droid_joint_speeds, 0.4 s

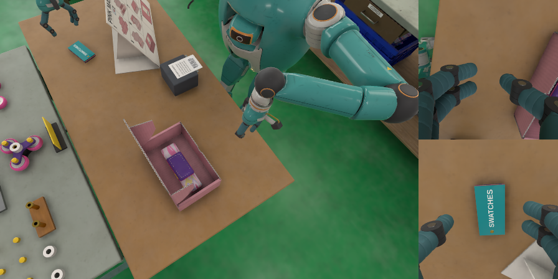R joints 112 80 -115 53 -58 75 -14, 552 -561 916, 2 0 -100, -100 -5 -2, 75, tips 0 -47 145, 12 45 146, -12 45 146. L joints 94 87 -63 126 -83 86 62, 415 258 955, 7 -1 -100, 100 0 7, 24, tips 0 21 145, 12 -20 146, -12 -20 147. Torso joints 431. Base. Camera 786 390 1678, -33 -25 -91, -68 73 5

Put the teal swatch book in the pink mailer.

[-0.06, 0.01, -0.01, 0.32, -0.07, -0.22, 0.23, 0.40, 0.000, 0.000, 0.000, 0.000, 0.000, 0.000, 0.000, 0.000, 0.000, 0.00, 0.00, 0.00, 0.00, 0.00, 0.00, 0.00, 0.81, 0.000, 0.000, 0.000, 0.000, 0.000, 0.000, 0.000, 0.000, 0.000, 0.000, 0.000, 0.000, 0.000]
